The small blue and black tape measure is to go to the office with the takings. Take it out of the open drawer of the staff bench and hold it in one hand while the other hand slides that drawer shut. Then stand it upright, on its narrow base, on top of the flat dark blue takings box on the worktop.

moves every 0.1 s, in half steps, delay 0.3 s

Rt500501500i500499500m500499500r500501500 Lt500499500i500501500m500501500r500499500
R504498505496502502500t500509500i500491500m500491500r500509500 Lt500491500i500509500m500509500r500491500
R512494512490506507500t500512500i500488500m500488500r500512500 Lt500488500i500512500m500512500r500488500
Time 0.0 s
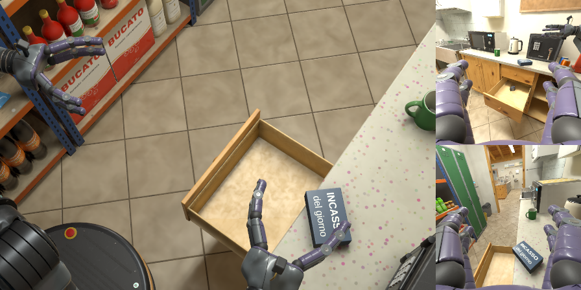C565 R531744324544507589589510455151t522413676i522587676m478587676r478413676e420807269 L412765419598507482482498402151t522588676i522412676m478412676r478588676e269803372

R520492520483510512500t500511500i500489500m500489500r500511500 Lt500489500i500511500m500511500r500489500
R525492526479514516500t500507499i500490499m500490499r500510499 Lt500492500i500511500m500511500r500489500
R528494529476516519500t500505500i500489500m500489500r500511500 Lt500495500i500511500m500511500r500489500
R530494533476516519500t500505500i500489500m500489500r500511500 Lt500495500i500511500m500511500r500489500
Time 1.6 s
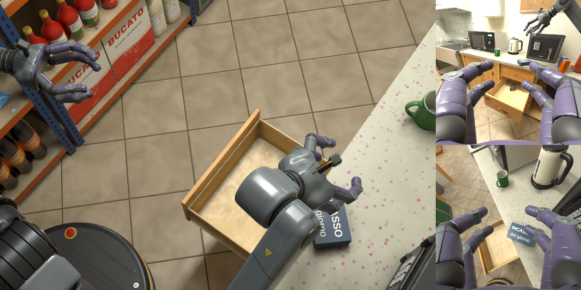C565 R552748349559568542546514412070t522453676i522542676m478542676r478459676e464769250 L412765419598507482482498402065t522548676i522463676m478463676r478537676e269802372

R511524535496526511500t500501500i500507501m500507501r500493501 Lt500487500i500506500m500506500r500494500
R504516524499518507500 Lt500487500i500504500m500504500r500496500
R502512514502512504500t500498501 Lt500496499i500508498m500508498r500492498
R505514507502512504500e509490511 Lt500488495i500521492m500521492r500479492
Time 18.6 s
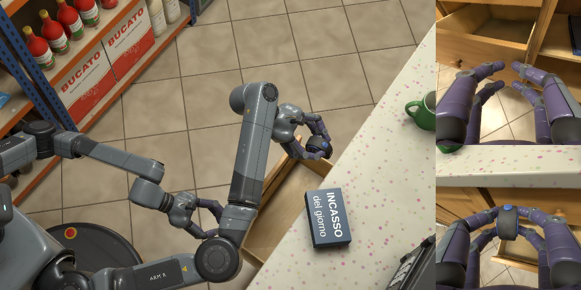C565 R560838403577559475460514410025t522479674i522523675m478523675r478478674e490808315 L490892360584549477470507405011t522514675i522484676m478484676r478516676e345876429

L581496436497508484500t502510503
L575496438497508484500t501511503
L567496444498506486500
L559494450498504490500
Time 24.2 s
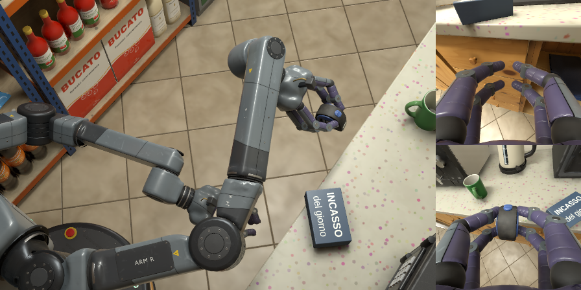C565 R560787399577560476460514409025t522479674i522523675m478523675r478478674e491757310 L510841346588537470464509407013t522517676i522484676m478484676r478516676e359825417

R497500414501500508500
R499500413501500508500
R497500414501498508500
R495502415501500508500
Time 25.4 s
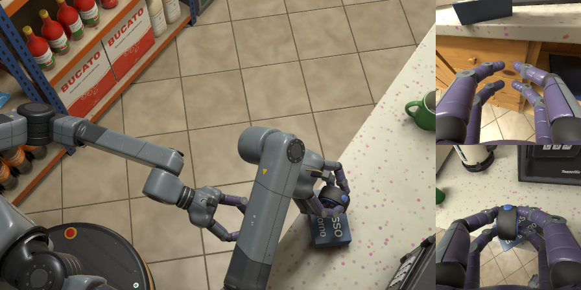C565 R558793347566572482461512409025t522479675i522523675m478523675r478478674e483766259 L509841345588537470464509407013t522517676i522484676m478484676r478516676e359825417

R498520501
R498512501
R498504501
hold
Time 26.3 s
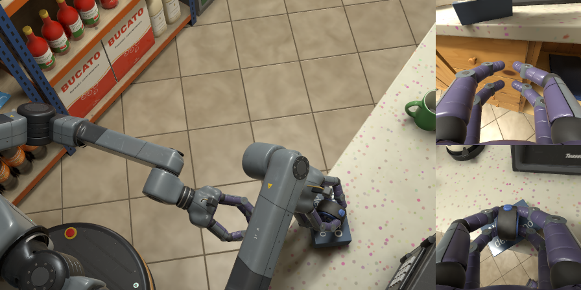C565 R558804343563575482460511409025t522479675i522523675m478523675r478478674e482767256 L510841345588537470464509407013t522517676i522484676m478484676r478516676e359825417

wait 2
R498498501t500515494i500475489m500476490r500522492
Rt500501500i500499500m500499500r500501500
Rt500499500i500501500m500501500r500499500
Rt500498500i500502500m500502500r500498500
Rt500497500i500503500m500503500r500497500
Rt500492500i500507500m500507500r500492500
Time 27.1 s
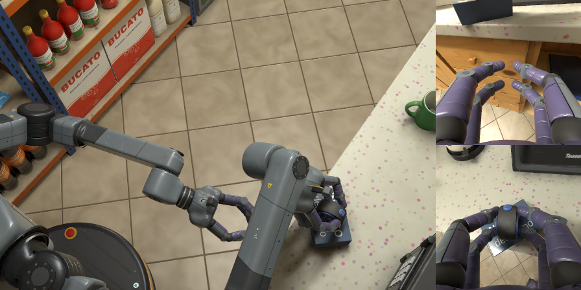C565 R558804344563575482460511409028t522477675i522525675m478524675r478477675e482767256 L510841345588537470464509407013t522517676i522484676m478484676r478516676e359825417

Rt500490500i500507500m500508500r500491500
Ri500506500
Rt500497501r500496501
Rm500501501
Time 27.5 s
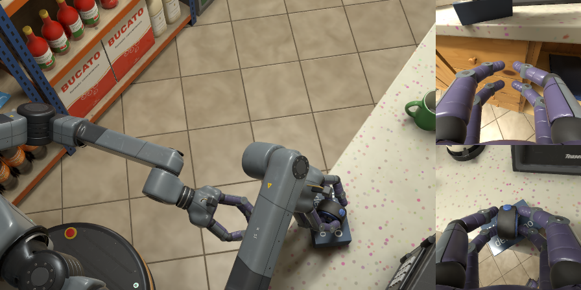C565 R558804344563575482460512409040t522471675i522530675m478529675r478471675e482767256 L509841345588537470464509407013t522517676i522484676m478484676r478516676e359825417

R496494502
R489482505
R482466508
R477452512
R472440517
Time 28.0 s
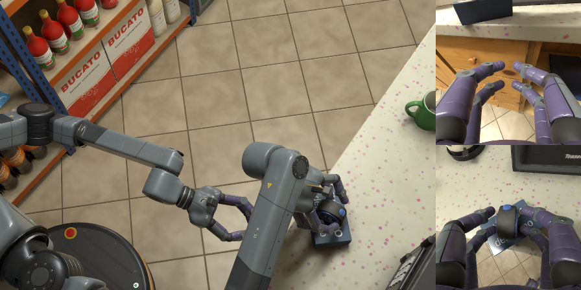C565 R558804344563575482460511409049t522466676i522534675m478534676r478465676e482767256 L509841345588537470464509407013t522517676i522484676m478484676r478516676e359825417

R468430516
R472428515
R475436513
R484458509
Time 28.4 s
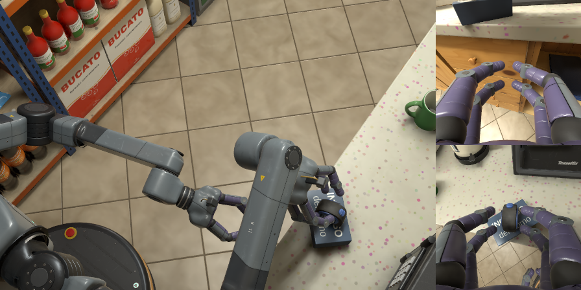C565 R553794346563575482460512409049t522466676i522534675m478534676r478465676e483766258 L509841345588537470464509407013t522517676i522484676m478484676r478516676e359825417

R493482505
hold
hold
hold
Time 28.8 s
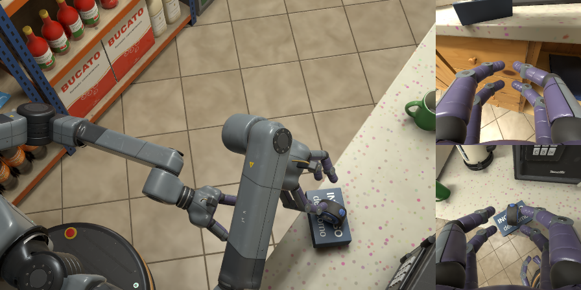C565 R548780349563575482460512409049t522466676i522534675m478534676r478465676e485764262 L509841345588537470464509407013t522517676i522484676m478484676r478516676e359825417

hold
hold
hold
hold
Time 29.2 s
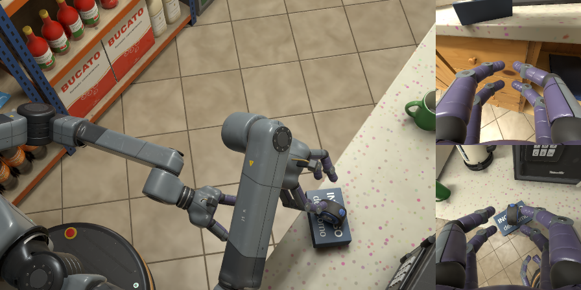C565 R548780349563575482460512409049t522466676i522534675m478534676r478465676e485764262 L509841345588537470464509407013t522517676i522484676m478484676r478516676e359825417

R500500500
hold
hold
hold
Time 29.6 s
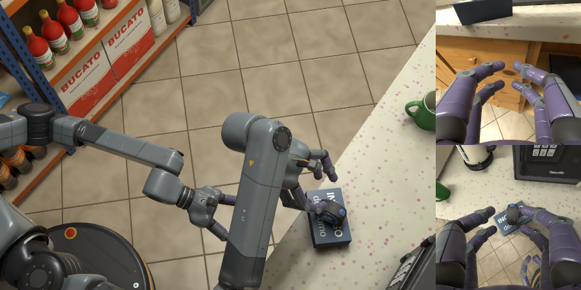C565 R548780349563575482460511409049t522466676i522534675m478534676r478465676e485764262 L509841345588537470464509407013t522517676i522484676m478484676r478516676e359825417

hold
hold
hold
hold
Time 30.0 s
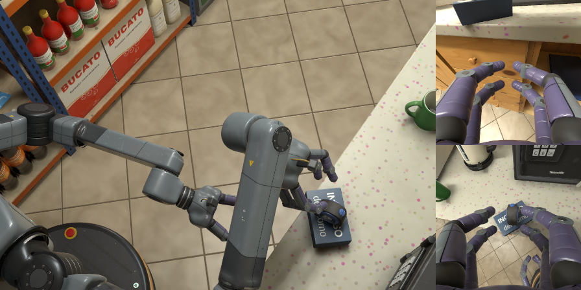C565 R548780349563575482460512409049t522466676i522534675m478534676r478465676e485764262 L509841345588537470464509407013t522517676i522484676m478484676r478516676e359825417

done
